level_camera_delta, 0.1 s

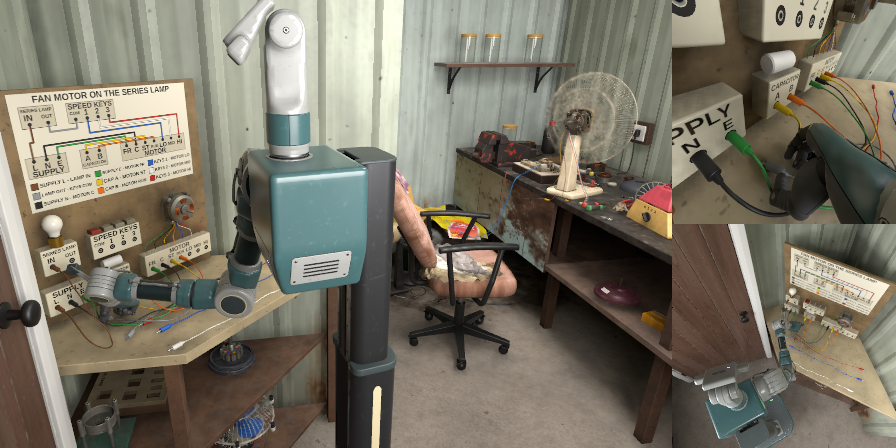R -626 714 1158, -42 90 13, 29 0 96, 11, tips 18 29 106, 17 66 108, 6 44 74, -10 40 66, -22 39 59. Base. Camera 1520, 0 35 94, 100 0 0

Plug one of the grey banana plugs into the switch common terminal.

R494509500500500500499t500499501i500499500m500500500r500500499l500500500 B500500500
